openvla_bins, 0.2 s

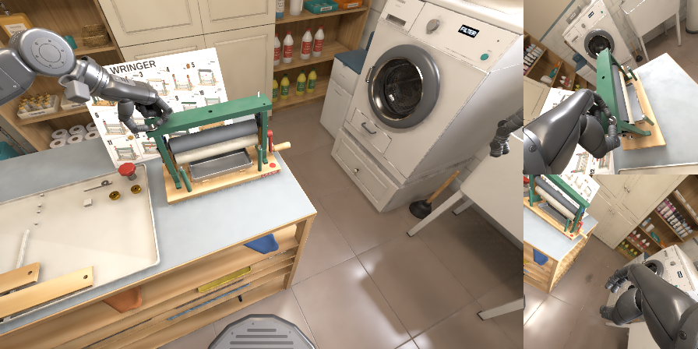R 405 -25 373, 0 64 77, -35 -72 60, 33, tips 15 23 125, 24 70 126, 6 71 126, -10 40 66, -21 39 60. L -257 -109 560, 0 63 77, -81 46 -37, 8, tips 17 -30 107, 18 -62 108, 6 -45 64, -10 -42 57, -21 -42 52. Base. Head 0 50. Camera 1437, 0 -64 -77

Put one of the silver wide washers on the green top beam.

128 128 128 128 128 128 88 128 128 128 128 128 128 128 128 128 128 128 128 128 128 128 128 128 129 128 128 128 0 128 128 128 128 128 128 128 128 128 128 128 128 128 128 128 128 128 128 128 128
